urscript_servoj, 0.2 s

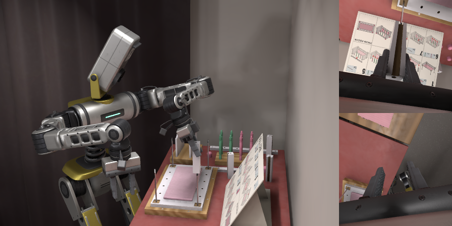R joints 102 37 -87 64 -85 103 -132, 549 -270 276, 0 0 -100, -34 -94 0, 46. L joints 109 27 -95 99 81 -98 -73, 492 123 272, 37 26 -89, -60 80 -2, 26. Torso joints 367. Base. Camera 1569 -952 951, -71 62 -32, 66 75 -3
servoj([1.7859, 0.6436, -1.5191, 1.1253, -1.4922, 1.8046, -2.3009]) # right
rq_move(149) # right
servoj([1.8965, 0.4675, -1.6524, 1.7363, 1.4214, -1.7183, -1.2768]) # left
rq_move(195) # left
set_torso([0.367])
set_base([0.000, 0.000, 0.0000])

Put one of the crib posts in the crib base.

servoj([1.7842, 0.6326, -1.5210, 1.1058, -1.4938, 1.8050, -2.3095]) # right
servoj([1.8424, 0.4704, -1.6857, 1.7509, 1.3728, -1.6788, -1.2554]) # left
rq_move(255) # left
set_base([0.000, 0.000, 0.0001])
